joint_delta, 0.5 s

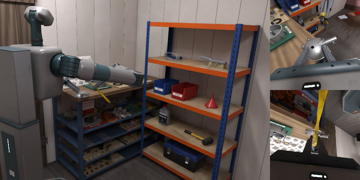R joints 73 32 -80 93 -68 57 -53, 603 28 958, -13 74 -66, -98 -19 -2, 21. L joints 87 65 -115 127 -137 23 36, 558 189 906, 47 -60 -65, -78 -62 1, 58. Torso joints 715. Base. Camera -822 -1152 1470, 84 47 -28, 50 -86 4

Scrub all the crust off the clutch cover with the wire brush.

R291555569591501253428479 L493490496493499510503499 T499 B500500500
